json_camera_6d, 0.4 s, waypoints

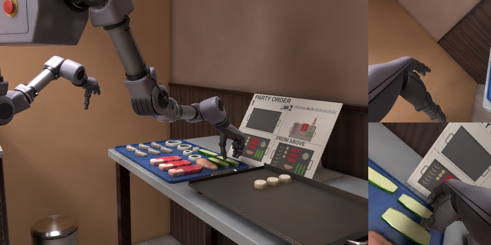R 181 129 1411, -1 99 17, 83 -9 54, 36, tips 15 21 124, 23 73 125, 5 72 125, -11 40 66, -27 38 60. L -403 -101 1569, -8 78 62, -18 60 -78, 96, tips 15 12 123, 26 -105 124, 5 -106 125, -16 -106 122, -40 -102 103. Base. Camera 1261, 0 -98 -17
{"right": {"position": [0.181, 0.129, 1.411], "rotation": [-0.551, -0.146, 0.822, 0.835, -0.090, 0.543], "gripper": 0.036, "thumb": [0.015, 0.021, 0.124], "index": [0.023, 0.073, 0.125], "middle": [0.005, 0.072, 0.125], "ring": [-0.011, 0.040, 0.066], "little": [-0.027, 0.038, 0.060]}, "left": {"position": [-0.403, -0.101, 1.569], "rotation": [0.980, 0.175, -0.097, -0.184, 0.598, -0.780], "gripper": 0.096, "thumb": [0.015, 0.012, 0.123], "index": [0.026, -0.105, 0.124], "middle": [0.005, -0.106, 0.125], "ring": [-0.016, -0.106, 0.122], "little": [-0.040, -0.102, 0.103]}, "base": [0.000, 0.000, 0.000]}

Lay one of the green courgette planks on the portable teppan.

{"right": {"position": [0.176, 0.132, 1.420], "rotation": [-0.544, -0.147, 0.826, 0.839, -0.093, 0.536], "gripper": 0.036, "thumb": [0.015, 0.021, 0.124], "index": [0.023, 0.073, 0.125], "middle": [0.005, 0.072, 0.125], "ring": [-0.011, 0.040, 0.066], "little": [-0.027, 0.038, 0.060]}, "left": {"position": [-0.402, -0.101, 1.569], "rotation": [0.980, 0.174, -0.098, -0.184, 0.597, -0.781], "gripper": 0.096, "thumb": [0.015, 0.012, 0.123], "index": [0.026, -0.105, 0.124], "middle": [0.005, -0.106, 0.125], "ring": [-0.016, -0.106, 0.122], "little": [-0.040, -0.102, 0.103]}, "base": [0.000, 0.000, 0.000]}
